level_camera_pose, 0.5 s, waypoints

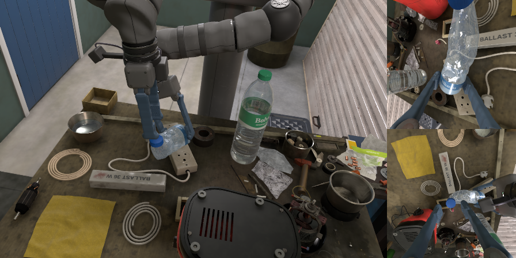R -53 429 510, 12 99 -1, 6 0 100, 50. L 5 563 624, 40 87 -29, -87 46 16, 56. Camera 648, 6 65 76, 100 -9 0
R487607378512599499506500600050 L501641406540587471413546516056

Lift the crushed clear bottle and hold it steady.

R488617377512599500506500600050 L501641406540587471413546516048
